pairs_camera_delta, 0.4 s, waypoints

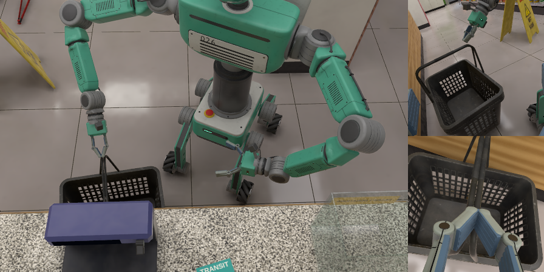R -403 75 1652, 13 99 9, -98 14 -12, 0. L 61 79 1519, -95 -18 27, 30 -77 57, 116. Base. Camera 1888, 2 -54 -84

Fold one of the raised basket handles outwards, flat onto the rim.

R: position x=-12 y=-12 z=+87 rotation rx=-1.4 ry=+0.2 rz=-0.4 | L: position x=+0 y=+0 z=+0 | base forward=+0 left=+0 turn_left=+0.0
